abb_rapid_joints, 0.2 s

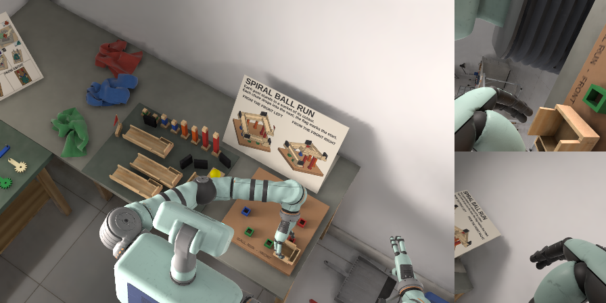R joints 3 63 47 106 126 -78 -6, 457 -462 1043, 49 29 -82, 71 41 57, 81, tips 13 -10 103, 18 89 104, 3 90 105. L joints 83 0 -57 54 141 -113 -85, 403 -169 817, -5 -38 -92, 100 -2 -4, 68, tips 12 1 104, 17 -79 105, 4 -79 105. Torso joints 175. Base. Camera -203 -299 2501, 42 25 -87, 53 -85 1
T_ROB_R: MoveAbsJ [3.5,62.8,46.9,106.4,126.2,-78.2,-6.2], vmax, fine, tool0;
T_ROB_R: g_MoveTo 80.6;
T_ROB_R: Set_thumb [12.6,-10.4,103.3];
T_ROB_R: Set_index [17.8,89.1,104.3];
T_ROB_R: Set_middle [3.4,89.5,105.2];
T_ROB_L: MoveAbsJ [83.3,0.3,-57.4,54.3,140.6,-112.6,-85.3], vmax, fine, tool0;
T_ROB_L: g_MoveTo 67.9;
T_ROB_L: Set_thumb [11.9,1.3,104.4];
T_ROB_L: Set_index [16.6,-79.5,105.2];
T_ROB_L: Set_middle [4.0,-79.0,105.2];
Set_torso [174.8];
Set_base [0.0,0.0,0.0];

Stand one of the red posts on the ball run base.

T_ROB_R: Set_thumb [12.6,-10.2,103.3];
T_ROB_R: Set_index [17.8,89.0,104.3];
T_ROB_R: Set_middle [3.4,89.4,105.3];
T_ROB_L: MoveAbsJ [85.0,1.1,-56.8,55.7,142.9,-113.7,-82.8], vmax, fine, tool0;
T_ROB_L: g_MoveTo 70.1;
T_ROB_L: Set_thumb [13.0,2.2,104.5];
T_ROB_L: Set_index [17.4,-80.6,105.2];
T_ROB_L: Set_middle [4.0,-80.3,105.1];
Set_base [0.0,-0.1,0.0];
